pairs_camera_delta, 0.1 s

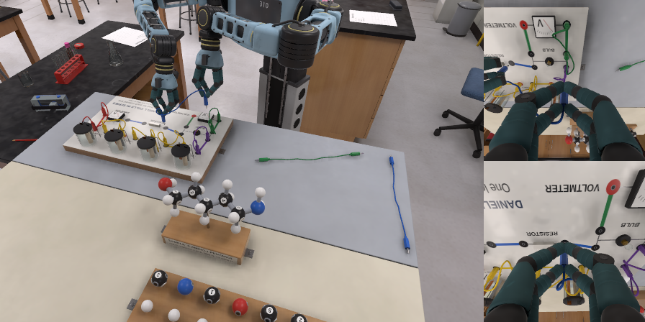R -278 -186 1092, -10 88 46, 96 21 -20, 0, tips 19 -5 131, 19 6 131, -19 8 131, -19 -9 131. L -112 -228 992, -10 88 46, 95 22 -20, 0, tips 19 5 131, 19 -6 131, -19 -10 131, -19 7 131. Base. Camera 1585, 2 -71 -70

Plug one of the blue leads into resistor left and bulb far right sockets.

R: position x=+2 y=+7 z=+5 rotation rx=+0.3 ry=+0.3 rz=-0.3 grip=+1 thumb thumb_x=+0 thumb_y=+12 thumb_z=-6 index index_x=+0 index_y=-18 index_z=-10 middle middle_x=+0 middle_y=-21 middle_z=-11 ring ring_x=+0 ring_y=+20 ring_z=-10 | L: position x=+0 y=+0 z=+0 thumb thumb_x=+0 thumb_y=-11 thumb_z=-5 index index_x=+0 index_y=+19 index_z=-10 middle middle_x=+0 middle_y=+20 middle_z=-10 ring ring_x=+0 ring_y=-19 ring_z=-10 | base forward=+0 left=+0 turn_left=+0.0
